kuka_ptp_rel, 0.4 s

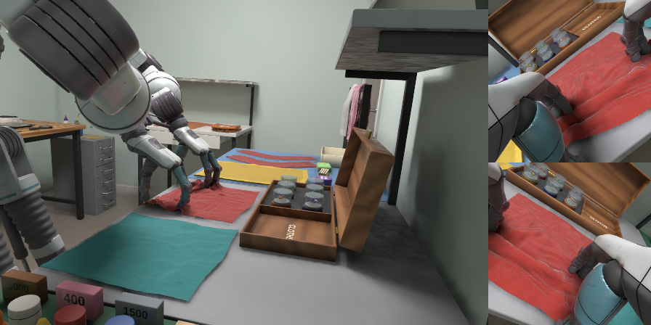R joints 76 27 -115 126 18 -100 126, 413 -2 800, 0 0 -100, 96 -28 0, 91, tips 21 3 154, 30 113 155, 6 116 154. L joints 44 63 -74 128 13 -54 63, 458 184 800, 0 -1 -100, -95 32 -1, 82, tips 21 -8 153, 30 -107 154, 6 -113 154. Torso joints 541. Camera 648 -844 1096, -3 98 -22, 100 5 6

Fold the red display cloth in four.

R: PTP_REL {A1 0.19, A2 0.29, A3 0.28, A4 -0.39, A5 0.17, A6 0.59, A7 -0.49}
R: GRIP(90.1)
R: SET_middle({middle_x -0.2, middle_y -1.8, middle_z 0.6})
L: PTP_REL {A1 0.06, A2 -0.13, A3 0.03, A4 -0.19, A5 0.09, A6 0.04, A7 -0.09}
L: GRIP(80.0)
L: SET_middle({middle_x 1.0, middle_y 3.1, middle_z -0.5})
